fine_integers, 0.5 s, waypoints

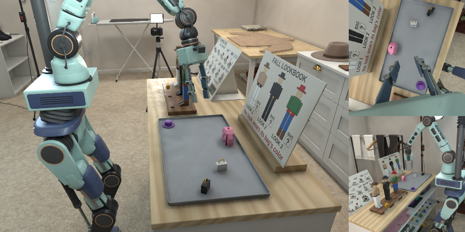R 515 -115 199, 16 -26 -95, -86 -51 0, 51. Base. Camera 319 -1039 586, 9 89 -45, 99 -11 -2
51472,-11456,19914,25762,-14611,4025,5096,0,0,0

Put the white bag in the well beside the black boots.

54486,-28762,12007,23582,-18996,1949,5097,3,-4,3
